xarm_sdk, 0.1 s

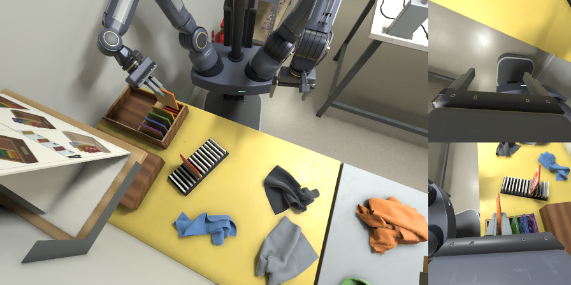R 439 -235 203, 22 65 -73, 95 -32 0, 7. L 370 231 172, 0 0 -100, 0 -100 0, 110. Base. Camera 884 56 801, -41 -10 -91, -16 99 -4
right.set_servo_cartesian([439.2, -235.5, 202.9, 179.7, -43.3, 71.4])
right.set_gripper_position(51)
left.set_servo_cartesian([369.7, 230.9, 172.0, -180.0, 0.1, 0.0])
left.set_gripper_position(850)
base.move(0.0, 0.0, 0.0)

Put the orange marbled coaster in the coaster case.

right.set_servo_cartesian([426.1, -255.0, 188.2, 180.0, -42.9, 73.3])
right.set_gripper_position(37)
left.set_servo_cartesian([369.7, 230.9, 172.0, -180.0, 0.0, 0.0])
